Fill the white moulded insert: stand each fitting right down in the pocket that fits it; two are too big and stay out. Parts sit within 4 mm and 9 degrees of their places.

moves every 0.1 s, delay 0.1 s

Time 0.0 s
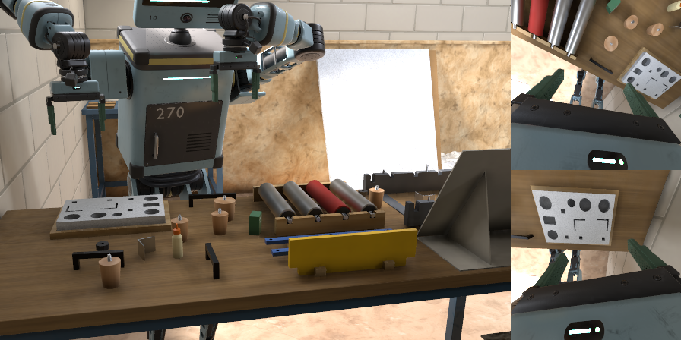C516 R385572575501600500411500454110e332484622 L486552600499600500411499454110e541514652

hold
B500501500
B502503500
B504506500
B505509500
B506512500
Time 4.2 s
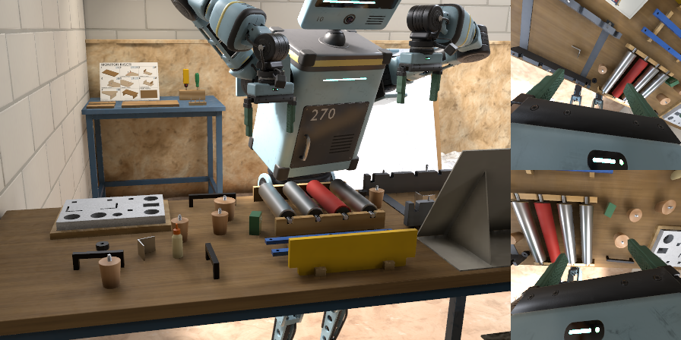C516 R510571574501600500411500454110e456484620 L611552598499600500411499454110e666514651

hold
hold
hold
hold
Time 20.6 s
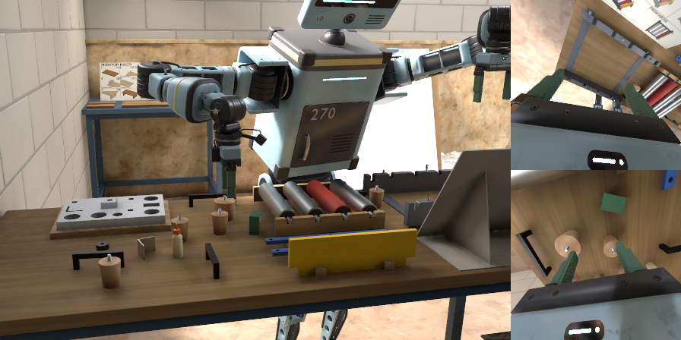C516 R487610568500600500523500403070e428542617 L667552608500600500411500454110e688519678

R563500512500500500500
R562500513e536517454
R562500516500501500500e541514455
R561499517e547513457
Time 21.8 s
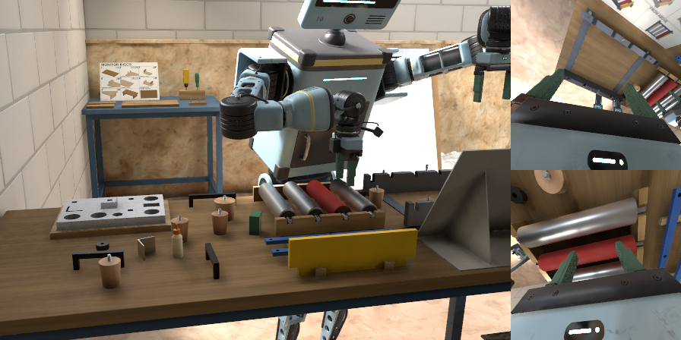C516 R567609594500600499522499402070e493559570 L667552608500600500411500454110e688519679

R544500525
R536500520
R524503514
R514505508
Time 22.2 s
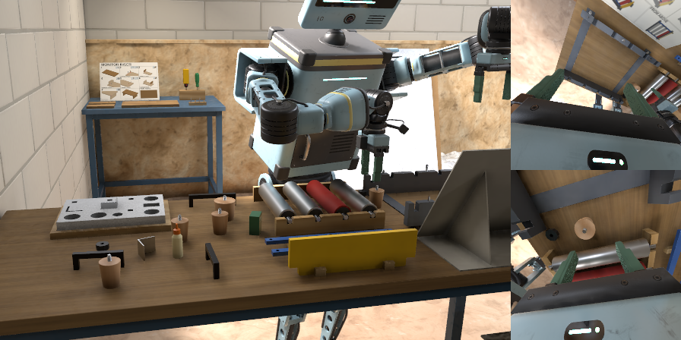C516 R586609606500600500522499402070e517562571 L667552608500600500411500454110e689519678

R506505504
R502503501
hold
hold
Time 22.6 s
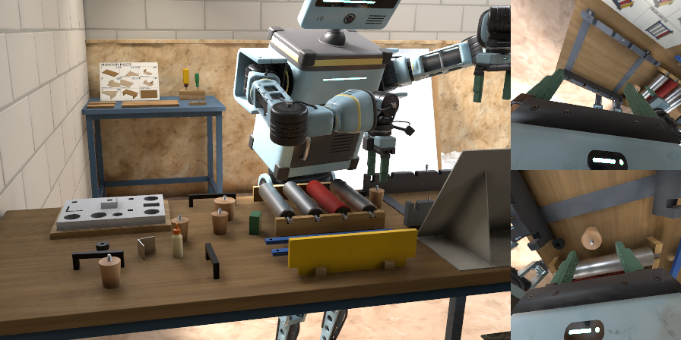C516 R590611608500600500522499402070e522563573 L667552608500600500411500454110e689519678

hold
R503505504
R505512507
R504520506
R502525502e500510502
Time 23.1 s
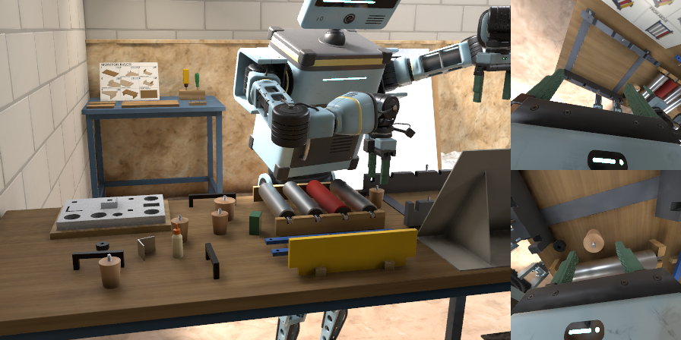C516 R591614609501600500522499402070e523565573 L667552608500600500411500454110e689519678

R500523500
R500515499
R500507500
hold
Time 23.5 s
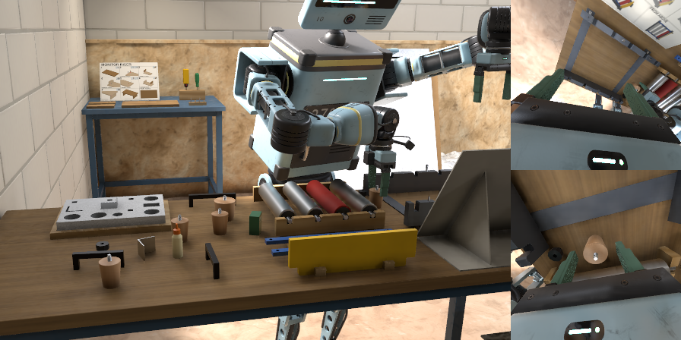C516 R591623610501600500522499402070e523569574 L667552608500600500411500454110e689519678

R500501500
R500500500500500500468
hold
hold
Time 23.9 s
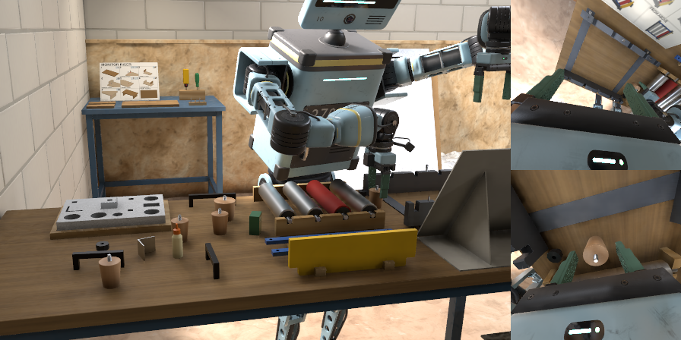C516 R591624610501600500522499402068e523569574 L667552608500600500411500454110e689519678

R500500500
hold
hold
R500500500500500500494
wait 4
R500492500
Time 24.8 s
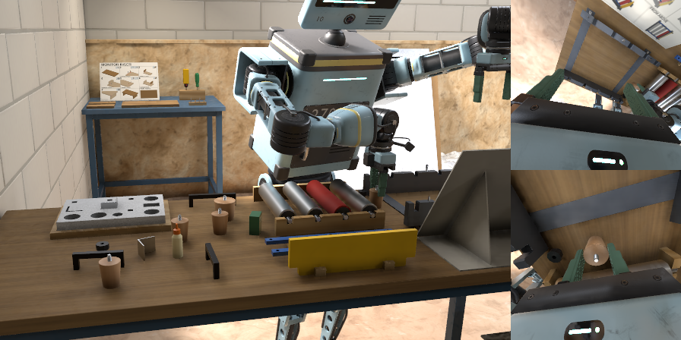C516 R591623610501600500522499402042e523569574 L667552608500600500411500454110e689519678

R500483500
R500472500
R499464501
R499459501
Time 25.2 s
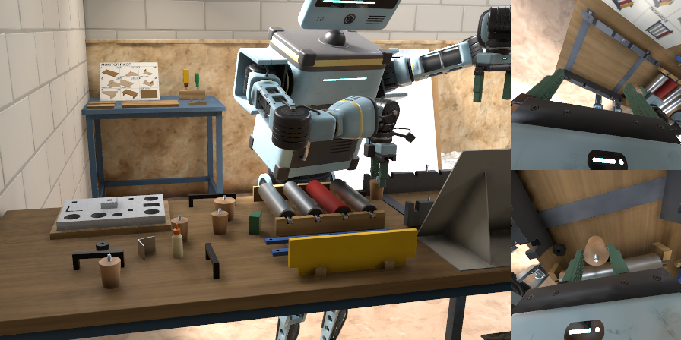C516 R591614610501600500522499402042e523566573 L667552608500600500411500454110e689519678

R499459500e504475496
R500465500e503471496
R500471501e502469497
R500480501e501478498
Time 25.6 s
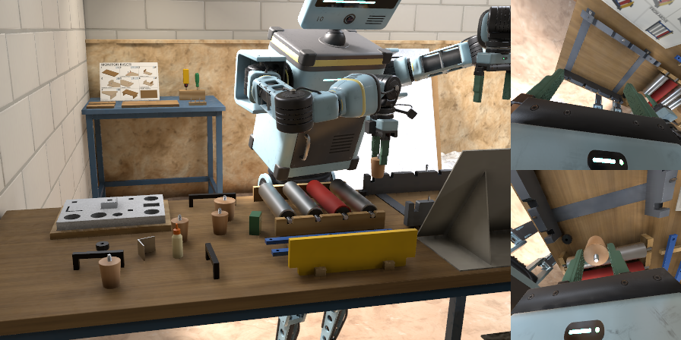C516 R591598610501600499522499402042e525555572 L667552608500600500411500454110e689519678

R500487500
R500494500
hold
hold
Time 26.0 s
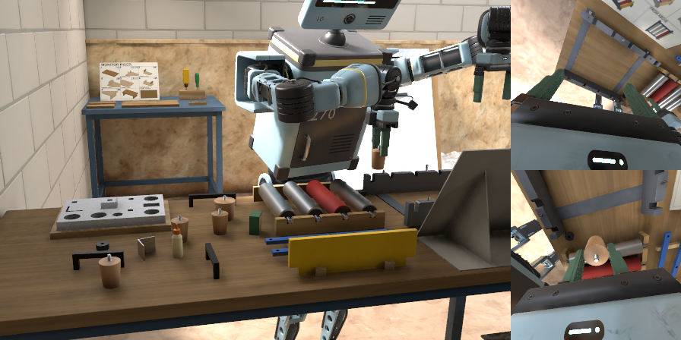C516 R591593610501600500522500402042e525549571 L667552608500600500411500454110e689519678

hold
B500496496
B501490488
B501483480
B501477473
B501472468
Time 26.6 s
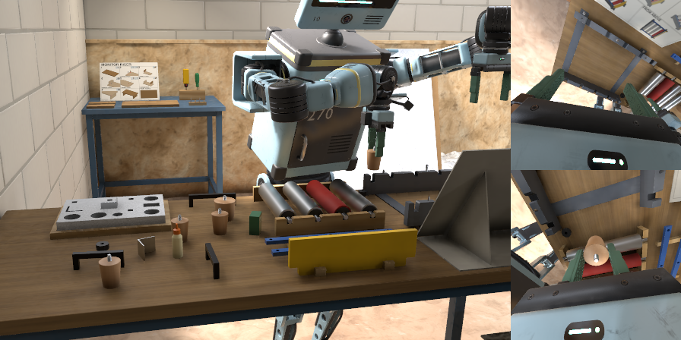C516 R586593607500600499518499402042e518549570 L661552603500600500410500457110e685519672

R499499500 B501469463
B501467461
B501467460
B501468462
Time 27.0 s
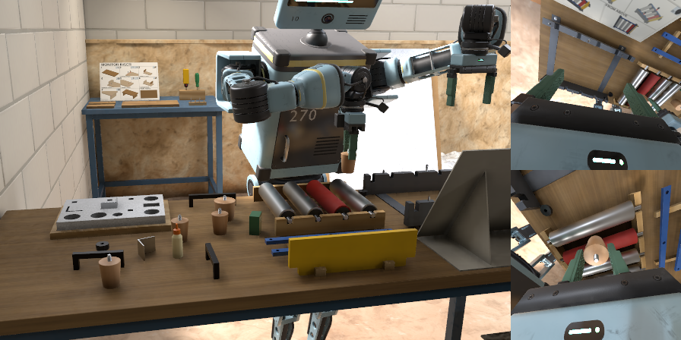C516 R564593598501600500508500400042e494549569 L639552585500600500406500467110e670519652

B501471465
B501475471
B501480477
B500487484
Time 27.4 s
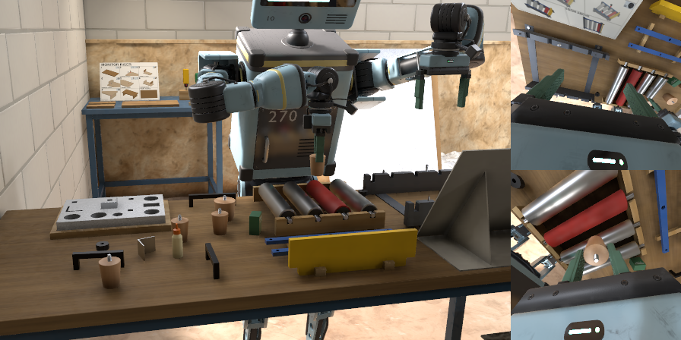C516 R543593591501600500497500400042e469549570 L615552570501600500403501477110e654519633

B500494492
hold
hold
hold
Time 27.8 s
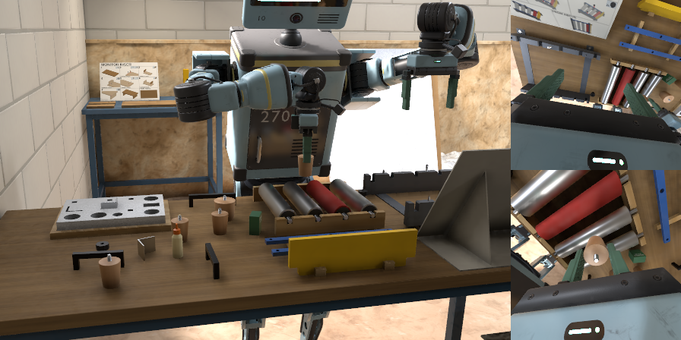C516 R537593590501600499494500400042e463549571 L608552567501600500402501480110e649519629

hold
hold
hold
hold
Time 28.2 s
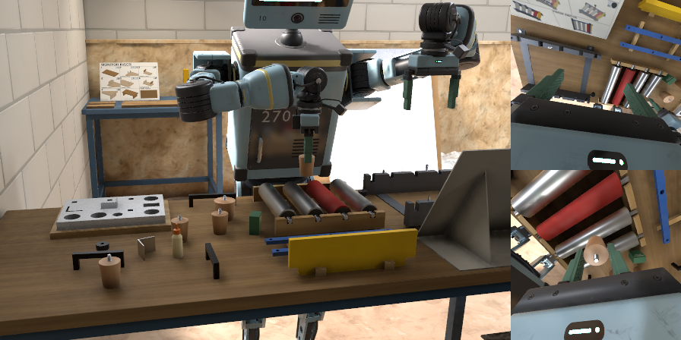C516 R537593590501600499494500400042e463549571 L609552567500600500402500480110e649519629

R499493500
R495487499e495485500
R485490495e483480501
R474497491e470489502
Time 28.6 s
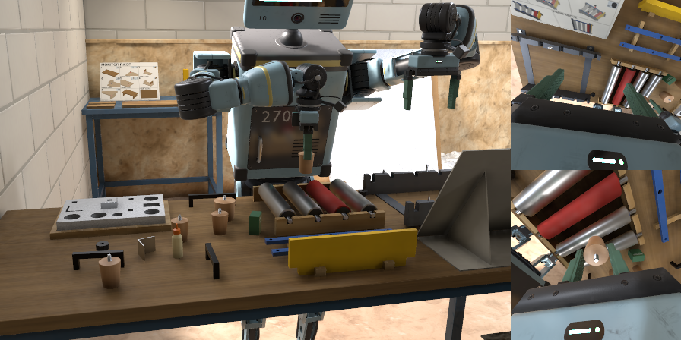C516 R536590590501600499494499400042e462546570 L609552567500600500402500480110e649519629

R460501486e456499506
R450503483e446504511
R444505481e441505517
R442508481e440506522
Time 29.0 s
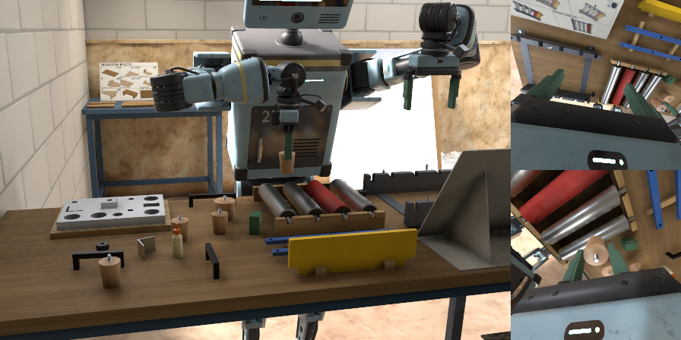C516 R520590584501600499494499400042e444544573 L609552567500600500402500480110e649519629

R441507482e442505527
R440507484500500501500e444504532
R439507490e446503538
R438507497500500501500e448501544
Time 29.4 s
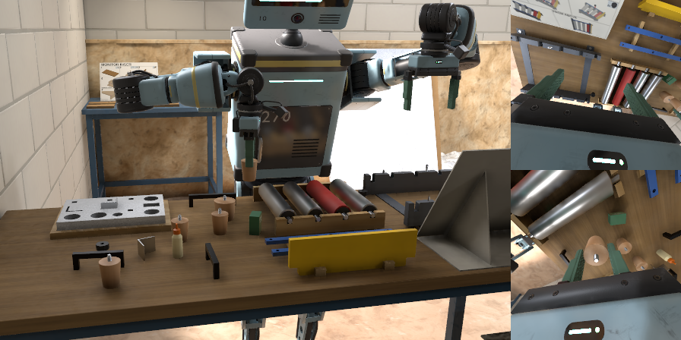C516 R494593576501600500494500400042e418546585 L609552567500600500402500480110e649519629

R438508505501500501500e452500549
R440508512
R443507519
R443507525
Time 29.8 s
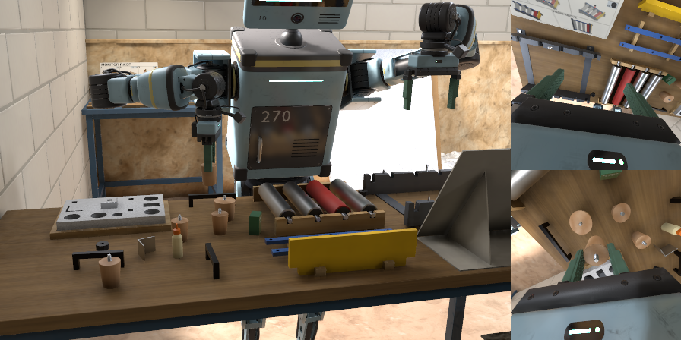C516 R468596577501600500494500400042e396546606 L609552567500600500402500480110e649519629

R444507527
R445508528
R449510527501499501500
R454512525
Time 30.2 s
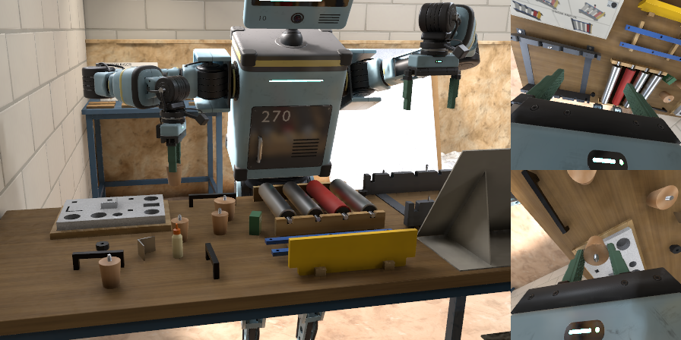C516 R443600588500600500494500400042e383543637 L609552567500600500402500480110e649519629

R464514520
R473517514
R485516507
R494514502e500502504
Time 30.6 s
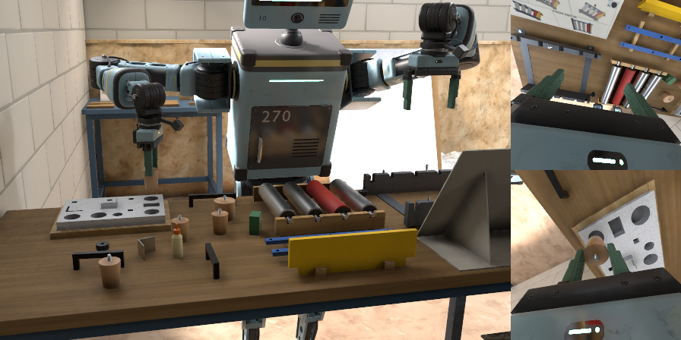C516 R426606597500600500495500400042e381539659 L609552567500600500402500480110e649519629

R499508500
hold
hold
hold
hold
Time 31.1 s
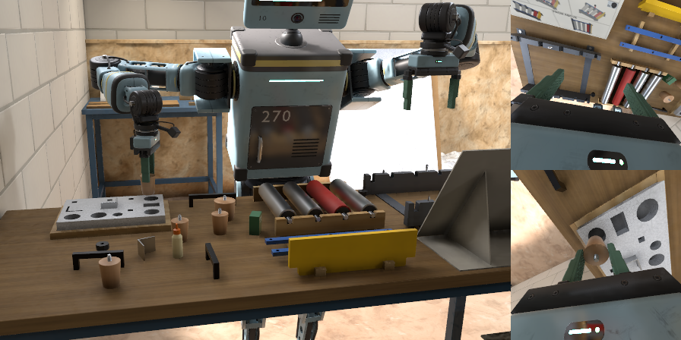C516 R425610598499600500495500400042e381539660 L609552567500600500402500480110e649519629

R502502499
R504504497
R504505497
R504505497
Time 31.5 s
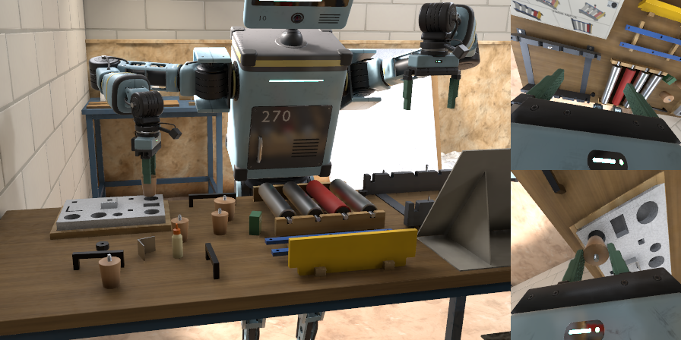C516 R426611597499600500495500400042e381539658 L609552567500600500402500480110e649519629

R503509498
R501513499
R500513500
R500512500
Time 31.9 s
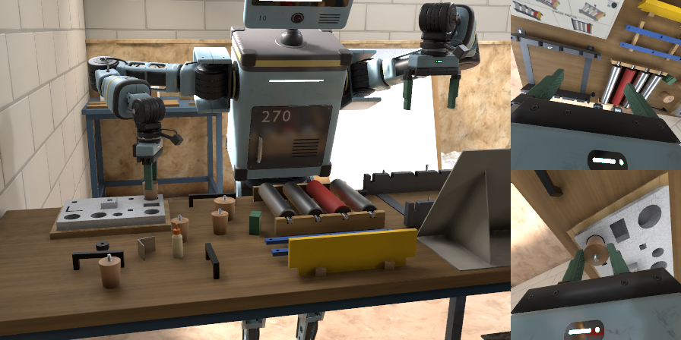C516 R427616597500600500495500400042e381540655 L609552567500600500402500480110e649519629

R500510500
R500508500
R500506500
R500505500
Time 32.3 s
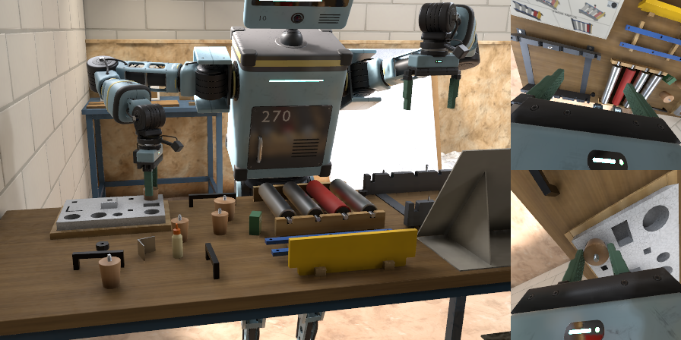C516 R427620597500600500495500400042e381540654 L609552567500600500402500480110e649519629

hold
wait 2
R500500500500500500500
hold
hold
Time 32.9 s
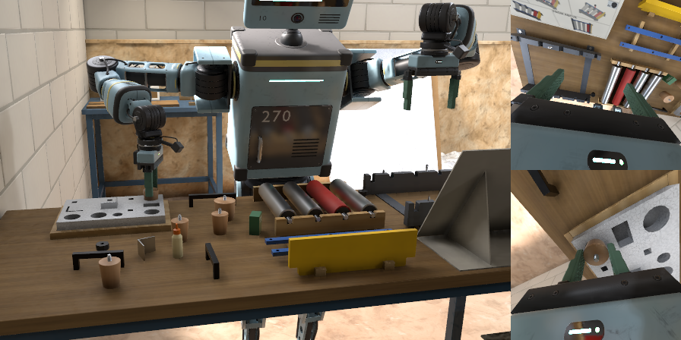C516 R427620597499600500495500400042e381540653 L609552567500600500402500480110e649519629

hold
R500501500500500500511
hold
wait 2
R500499500
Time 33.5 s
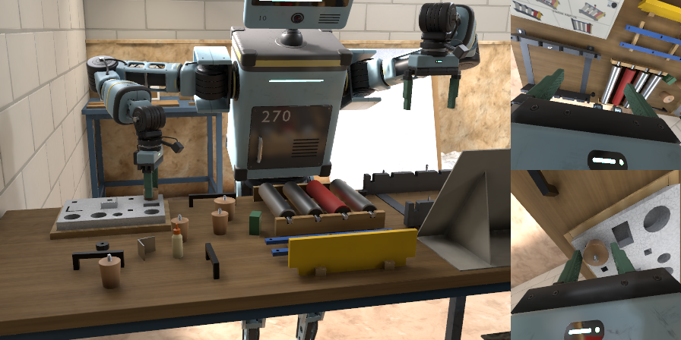C516 R427620597499600500495500400053e381540653 L609552567500600500402500480110e649519629

R500492500
R501483499
R510477493500501499500
R521476486501501499515
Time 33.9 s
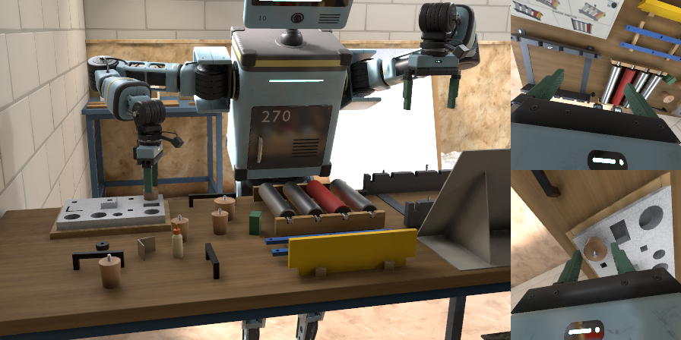C516 R427615596499600500495500400053e381540654 L609552567500600500402500480110e649519629

R534481476501502500500
R545489467500502500500
R551495464500502500500
R553498465500503500500
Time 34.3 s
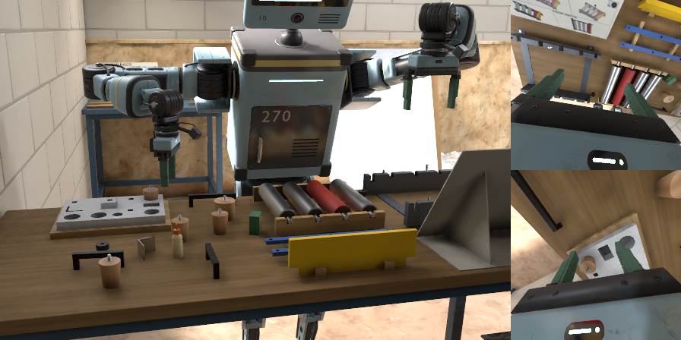C516 R444608585500600500492500400068e383544636 L609552567500600500402500480110e649519629

R556499467499504500500e532514431
R557499469499504500500e537510436
R557500472500503500500e542508442
R559501474500503500500
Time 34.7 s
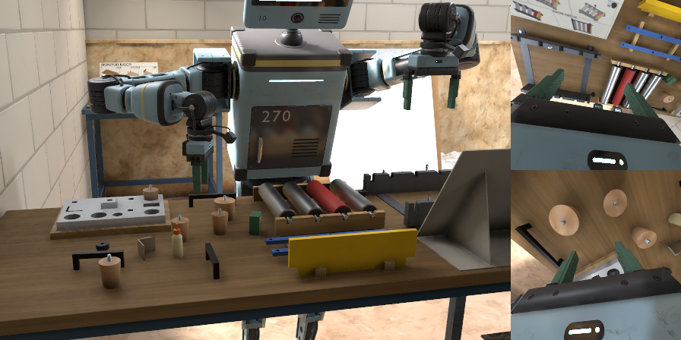C516 R468608571500600500487500401068e396550607 L609552567500600500402500480110e649519629

R557501477499503499500
R554504480499502499500
R545509484
R533515488500501500500
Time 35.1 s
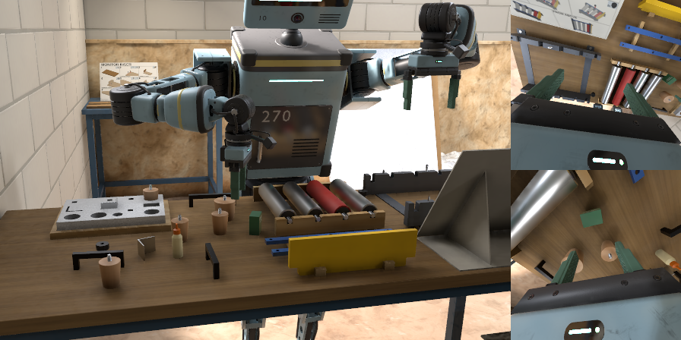C516 R493609561500600500483500401068e417554586 L609552567500600500402500480110e649519629

R520517492
R509515496
R501509499
R499504500
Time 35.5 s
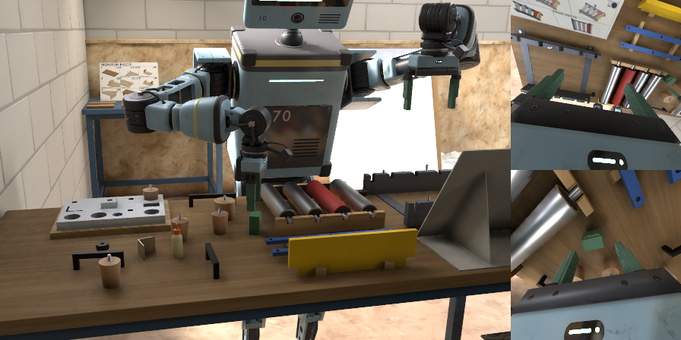C516 R500616558500600501482501402068e427558581 L609552567500600500402500480110e649519629

hold
hold
hold
R500501500
R501503501
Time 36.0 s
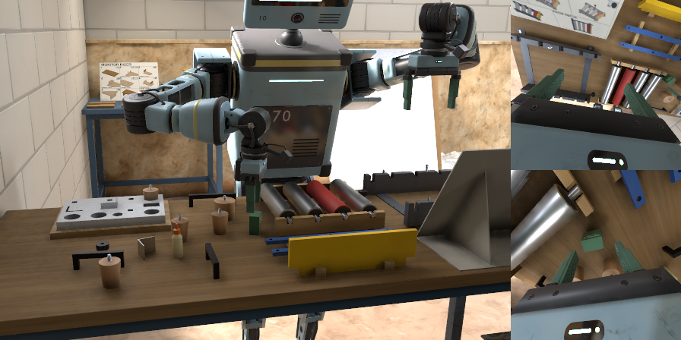C516 R500616558500600500482500402068e426558581 L609552567500600500402500480110e649519629

R502504502
R502505502
R502506501
R502506501
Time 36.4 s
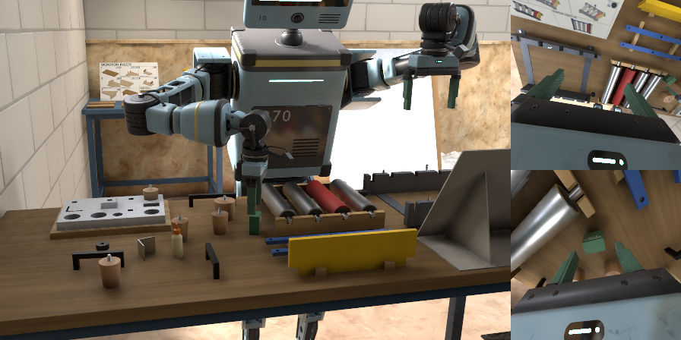C516 R500618559500600500483500402068e427559581 L609552567500600500402500480110e649519629

R501505501
R501505501
R501505500
R501506500e501499499
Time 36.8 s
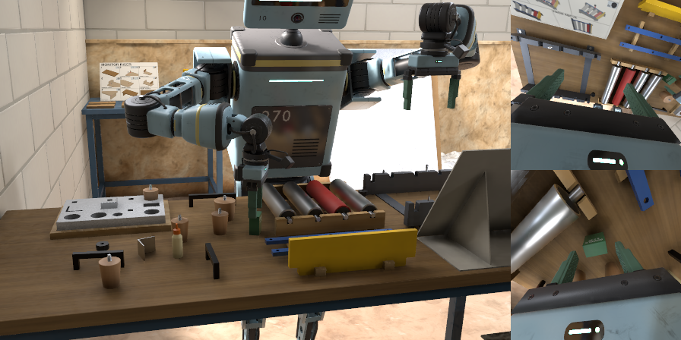C516 R501621559500600500483500402068e427560581 L609552567500600500402500480110e649519629

R501506500
R500505500
R500505500
R500506500
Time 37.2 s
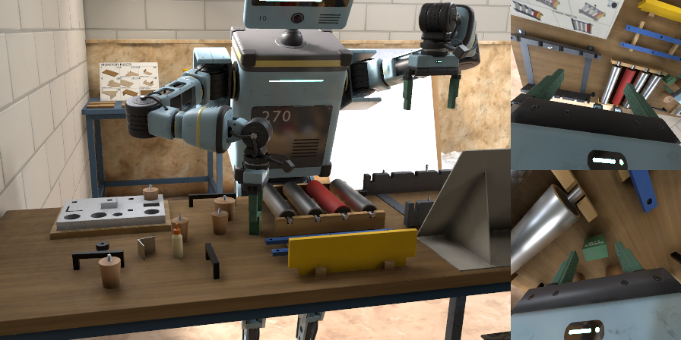C516 R501623559500600500483500402068e428561581 L609552567500600500402500480110e649519629

R500506500
R500505500
hold
hold
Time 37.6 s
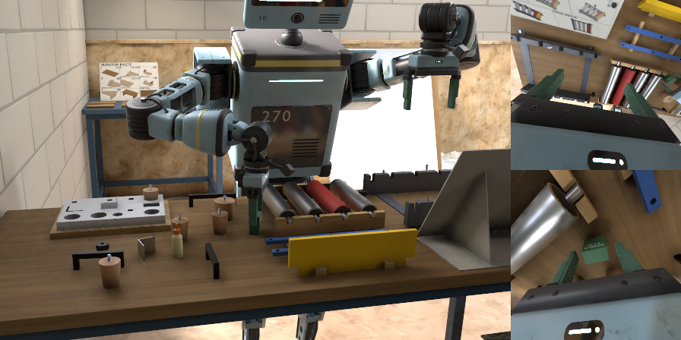C516 R501625559500600500483500402068e428562581 L609552567500600500402500480110e649519629

hold
R500500500500499500468
hold
hold
hold
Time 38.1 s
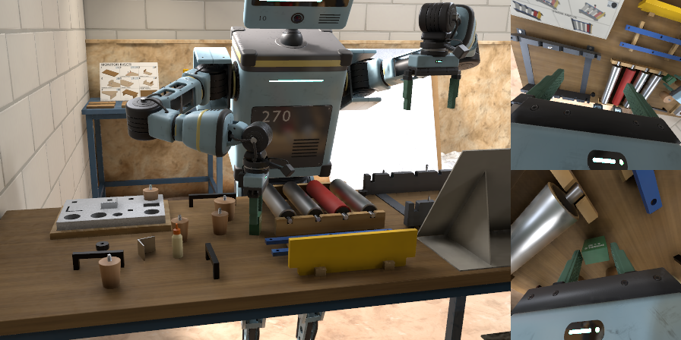C516 R501626559500600500483500401046e428562581 L609552567500600500402500480110e649519629

hold
hold
R500500500500500500493
R500500500500500500504
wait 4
R500490500
R498478501500501500500
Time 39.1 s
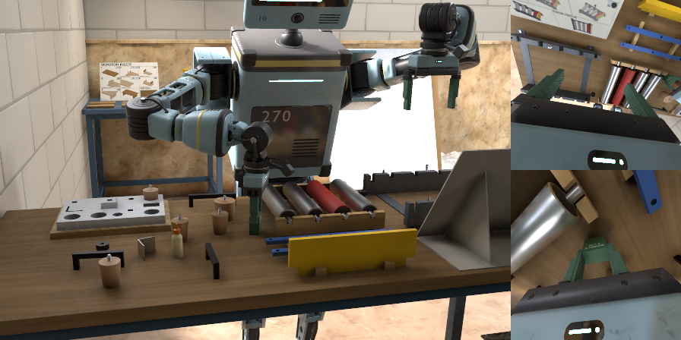C516 R501625559500600500483500401041e428562581 L609552567500600500402500480110e649519629

R492466503500503500500
R484460506500506500500
R469463511500513500500
R455472516500520500500
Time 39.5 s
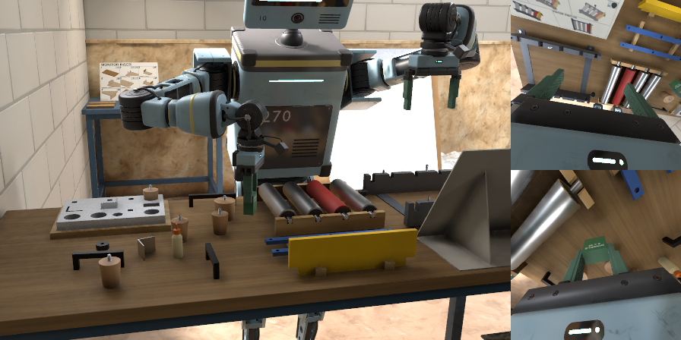C516 R496610561500600500476500403041e424556582 L609552567500600500402500480110e649519629

R445483518500526500500e452486536
R441493520500529500500e453488543
R440498521501532500500
R440500521501533500500
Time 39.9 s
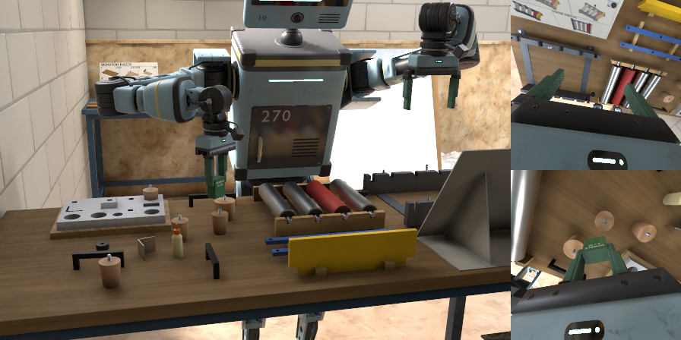C516 R472604569500600499440500420041e404550597 L609552567500600500402500480110e649519629

R441501520500532500500
R440501520500531501500
R443504519501528501500
R449508518500523500500
